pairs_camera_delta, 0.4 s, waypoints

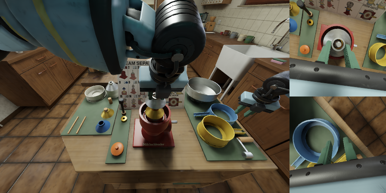R 502 84 498, 10 63 77, 86 33 -38, 28. L 41 -2 331, -2 42 91, 100 0 2, 32. Base. Head 0 42. Camera 1286, 0 -74 -67

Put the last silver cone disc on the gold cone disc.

R: position x=+0 y=-1 z=+0 rotation rx=+0.1 ry=+0.0 rz=+0.0 | L: position x=-1 y=+14 z=+12 rotation rx=-0.5 ry=+0.2 rz=-0.6 grip=-6 | base forward=-1 left=+0 turn_left=+0.0
